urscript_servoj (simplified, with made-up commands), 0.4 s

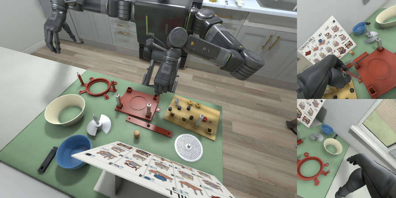R joints 117 89 -82 125 83 -82 37, 413 -374 231, 0 0 -100, 100 -1 0, 96, tips 15 -12 123, 21 106 124, 4 106 125, -13 107 122, -28 104 102. L joints 86 42 -70 127 53 -96 73, 465 118 136, 0 0 -100, -100 6 0, 2, tips 15 -36 124, 16 -60 125, 7 -45 63, -10 -42 56, -22 -42 51. Torso joints 190. Base. Camera 866 191 562, -62 -19 -76, -32 95 3
right: servoj([2.0460, 1.5463, -1.4349, 2.1827, 1.4505, -1.4272, 0.6469])
right: rq_move(0)
right: set_thumb([0.015, -0.012, 0.123])
right: set_index([0.021, 0.106, 0.124])
right: set_middle([0.004, 0.106, 0.125])
right: set_ring([-0.013, 0.107, 0.122])
right: set_little([-0.028, 0.104, 0.102])
left: servoj([1.5021, 0.7269, -1.2134, 2.2094, 0.9231, -1.6790, 1.2734])
left: rq_move(251)
left: set_thumb([0.015, -0.036, 0.124])
left: set_index([0.016, -0.060, 0.125])
left: set_middle([0.007, -0.045, 0.063])
left: set_ring([-0.010, -0.042, 0.056])
left: set_little([-0.022, -0.042, 0.051])
set_torso([0.190])
set_base([0.000, 0.000, 0.0000])

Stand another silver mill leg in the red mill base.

left: servoj([1.6343, 0.4093, -1.3681, 2.1656, 0.9393, -1.8060, 1.5768])
left: rq_move(255)
left: set_thumb([0.016, -0.049, 0.119])
left: set_index([0.018, -0.047, 0.120])
left: set_little([-0.021, -0.042, 0.051])
set_base([0.000, 0.000, -0.0002])
